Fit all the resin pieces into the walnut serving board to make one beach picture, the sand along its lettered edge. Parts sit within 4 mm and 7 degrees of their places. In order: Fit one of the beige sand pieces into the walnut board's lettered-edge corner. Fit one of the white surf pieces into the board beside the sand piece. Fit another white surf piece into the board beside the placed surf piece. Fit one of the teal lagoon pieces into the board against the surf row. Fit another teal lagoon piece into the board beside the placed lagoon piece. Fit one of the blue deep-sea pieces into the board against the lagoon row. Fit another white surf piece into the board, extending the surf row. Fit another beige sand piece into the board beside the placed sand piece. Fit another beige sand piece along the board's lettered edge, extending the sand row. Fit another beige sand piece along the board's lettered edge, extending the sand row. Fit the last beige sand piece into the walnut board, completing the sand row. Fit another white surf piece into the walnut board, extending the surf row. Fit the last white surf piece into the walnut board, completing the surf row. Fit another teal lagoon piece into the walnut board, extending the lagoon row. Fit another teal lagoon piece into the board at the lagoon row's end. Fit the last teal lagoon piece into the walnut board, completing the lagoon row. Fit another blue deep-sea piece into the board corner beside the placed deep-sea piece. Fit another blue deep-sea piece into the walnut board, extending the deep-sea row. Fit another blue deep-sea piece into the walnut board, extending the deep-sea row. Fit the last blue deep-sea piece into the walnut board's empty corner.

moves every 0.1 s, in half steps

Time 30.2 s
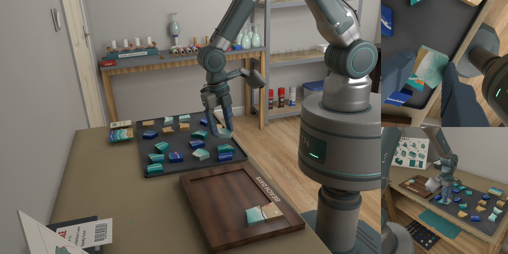C524 R522620496519598506592480534041e572485507

R525494370498592500500
R521498358498598500500
R512498358496600501500
R506498359497600503500
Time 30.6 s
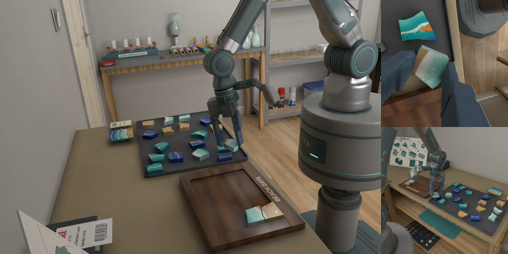C524 R526619467519598493592480466041e574485497

R499498365497602503500
R492498371497602503500
R486498378497602503500
R483498385497600503500
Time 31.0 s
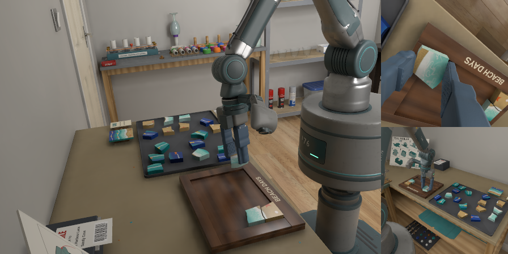C524 R525619440509598483545481413041e576487487

R481498394497600503500
R479496402497598503500
R479496412497594503500
R481496420497592503500
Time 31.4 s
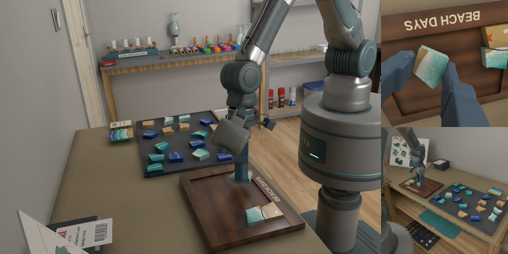C524 R522619419496598481477481405041e578491477

R483498430497592503500
R486500437498590502500
R492502453498574502500
R496506470498550502500
